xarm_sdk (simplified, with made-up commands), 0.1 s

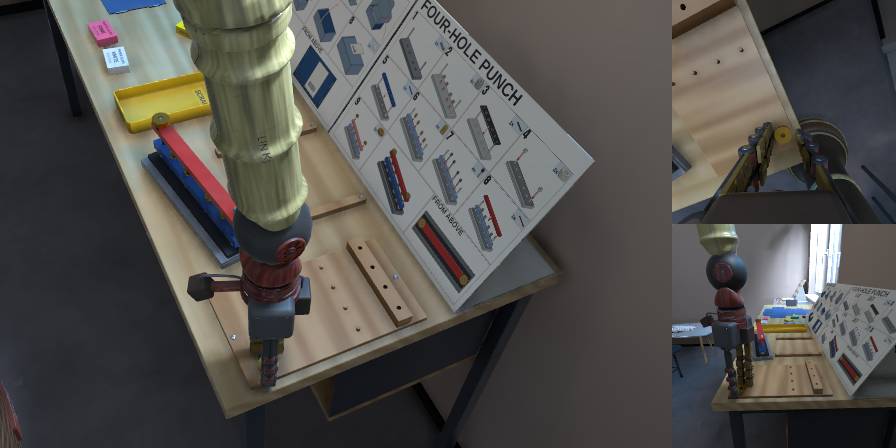R 497 14 27, 0 0 -100, -43 -90 0, 37. Camera 264 -408 869, 39 52 -76, 85 -51 9
arm.set_servo_cartesian([497.4, 13.9, 27.2, -179.9, 0.1, -25.2])
arm.set_gripper_position(239)

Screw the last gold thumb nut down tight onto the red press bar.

arm.set_servo_cartesian([498.7, 13.8, 26.7, -179.9, 0.1, -25.2])
arm.set_gripper_position(111)
